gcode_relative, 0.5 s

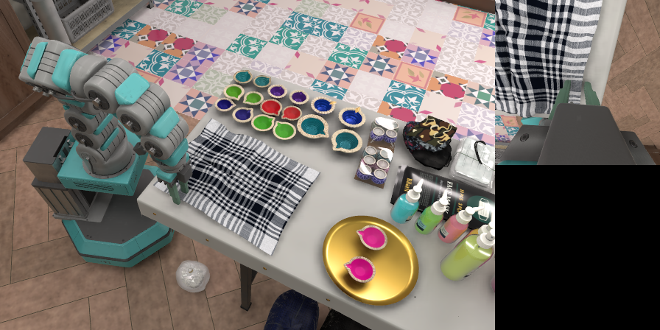R 403 -255 13, 0 0 -100, -34 -94 0, 26. Camera 642 -753 856, -8 59 -80, 99 14 0

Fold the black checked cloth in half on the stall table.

G91 G1 X-0.6 Y0.0 Z-0.1 A0.1 B0.0 C-0.1 S7.2
